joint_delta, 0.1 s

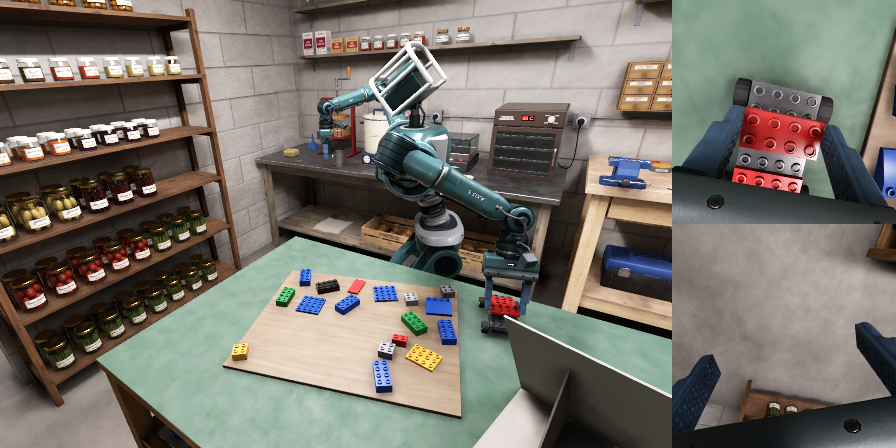R joints -21 131 27 110 -54 78 -146, 396 -308 218, 0 0 -100, 0 100 0, 110. L joints 150 61 57 111 91 64 -104, -147 603 68, 5 28 -96, 99 -17 0, 63. Torso joints 361. Base. Camera 136 1304 597, 13 -90 -41, -99 -13 -5

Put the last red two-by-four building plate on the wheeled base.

L505511503501511494487490 B500500500
